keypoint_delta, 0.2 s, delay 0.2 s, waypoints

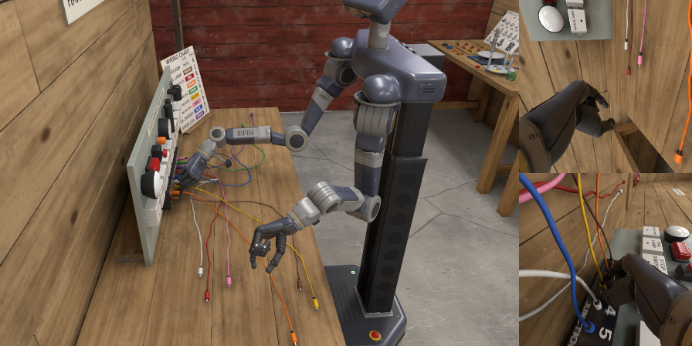R -301 860 1314, -77 64 -6, 7 0 -100, 0, tips 16 36 123, 17 58 125, 7 44 68, -10 40 60, -21 40 54. L 6 762 789, -28 64 -71, 93 0 -37, 13, tips 15 -27 124, 15 -67 125, 7 -44 74, -10 -40 66, -21 -39 60. Base. Camera 1733, 0 52 85, 100 0 0

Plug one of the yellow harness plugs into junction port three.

R487498504498499500498499500t503530485i505470484m500500497r500501498l500501498 L500500501503500497495500501t500501500i500500500m500500499r500500499l501500500 B500500500
